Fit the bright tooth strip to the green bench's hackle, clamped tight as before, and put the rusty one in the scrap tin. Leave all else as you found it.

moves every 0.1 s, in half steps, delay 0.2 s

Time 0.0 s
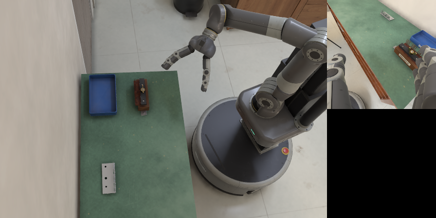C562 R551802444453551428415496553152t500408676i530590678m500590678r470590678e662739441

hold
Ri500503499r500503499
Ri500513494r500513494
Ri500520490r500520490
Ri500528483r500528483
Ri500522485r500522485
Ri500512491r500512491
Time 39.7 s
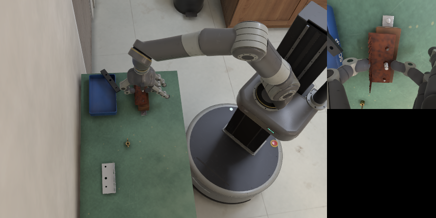C562 R506828439500600500600500509041t500465659i530604672m500529661r470610669e585705414

R500468500t500513494i500497502m500479489r500504497
R496466497i500496502m500478489
R481464494504500500500
R462468492509500500500t500514494i500496502r500504498
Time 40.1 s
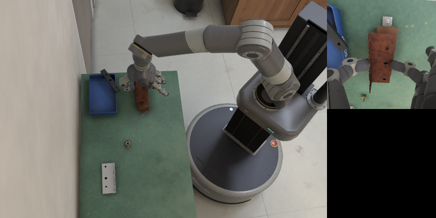C562 R506822439500600500600500509041t500465659i530600674m500529661r470606672e588702414

R436490485514500502500
R413510479517502503500
R402520476521500501500e432564463
R402520476521500503500i500499500r500498501
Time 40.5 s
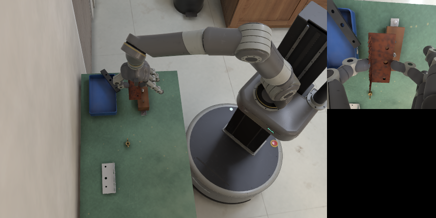C562 R498816437499600506600500509041t500465659i530596676m500529661r470607671e585705411

R405520477520500503500
R412520477518500504500
R441528485513500504500r500497502
R470530493
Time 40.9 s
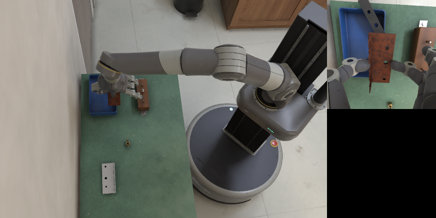C562 R476820432499598521600499509041t500465659i530594676m500529661r470606671e570721403

R488516499
R498504501501498502500
Rr500501499
hold
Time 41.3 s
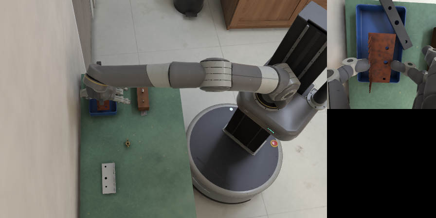C562 R467826430498596527600500508041t500465659i530594676m500529661r470604673e563731400

hold
Rr500498501
R501508502
R499526503r500496502
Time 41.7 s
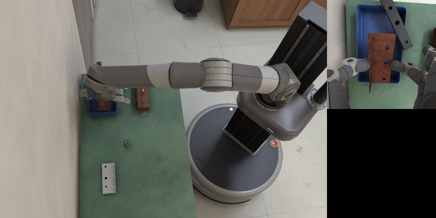C562 R468826430498596528600500509041t500465659i530594676m500529661r470604672e563731400

R499536503
R500530500
R502516499r500497501
hold
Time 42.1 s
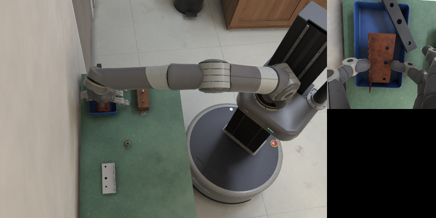C562 R467831431498596528600500509041t500465659i530594676m500529661r470601674e562733400

hold
R500498500r500497501
hold
R500500500t500507497m500488495r500499500
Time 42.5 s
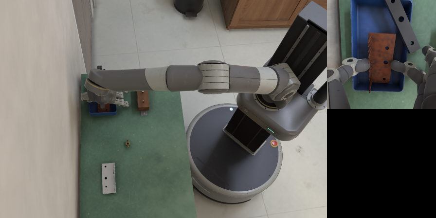C562 R468834431497596527600500509041t500465659i530594676m500529661r470596676e562734399

Rt500500501m500499500r500502499
Rt500499502m500502500
Rt500497505m500503500
R500498500t500496506m500505500
R500498500t500493509i500509496m500510505r500508496
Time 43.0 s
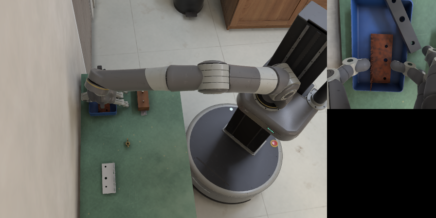C562 R467834431497596527600500509042t500465660i530594676m500529661r470597675e562734399

R500496500t500491508i500517491m500508505r500515491
R500494500t500494504i500517490r500516490
R500484500t500494501i500516489r500515490
R500468500t500499497i500514490r500511492
